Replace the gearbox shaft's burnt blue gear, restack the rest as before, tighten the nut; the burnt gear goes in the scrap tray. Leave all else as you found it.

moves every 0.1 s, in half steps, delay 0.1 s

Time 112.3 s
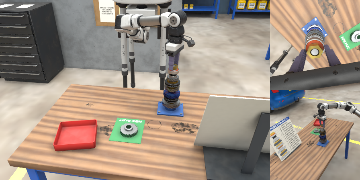C531 R547615496500600500438500422050e483577557

R500500500500616500500
R500502500500618500500e502498500
R500500500500618500500e500504498
R500498500498618500500
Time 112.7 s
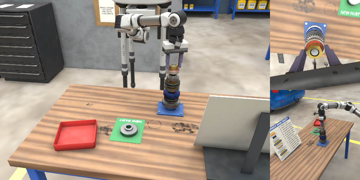C531 R547615496500600500400500493050e483576557

R500500500500616500500e500500500
R500500500500616500500e500504498
R500502500500618500500
R500500500498618500500e502496502
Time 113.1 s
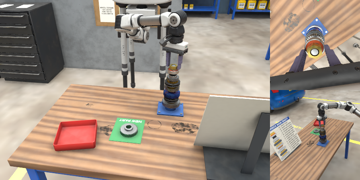C531 R547614496500600500427500569050e483577556

R500498500498612500500e500502498
R500500500500604500500
R498500500500578500500
R500500500500538500500
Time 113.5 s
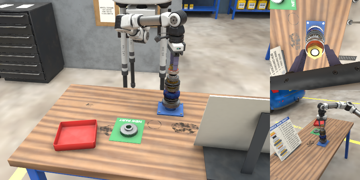C531 R547615496500600500498500600050e483576557

R500500500500510500500
hold
hold
R500500500500500500460
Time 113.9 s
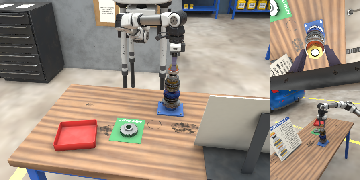C531 R547615496499600500515500599050e483575557

R500500500500500500460
R500500500500500500460
R500500500500500500460
R500500500500500500490
R500500500500500500490
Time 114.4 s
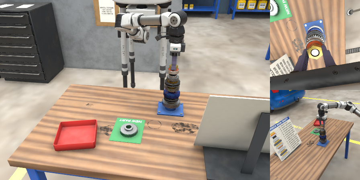C531 R547615496499600500516500599035e483575557

R500498500500486500490
R500498500500462500500
R500498500500432500500
R500498500500406500500
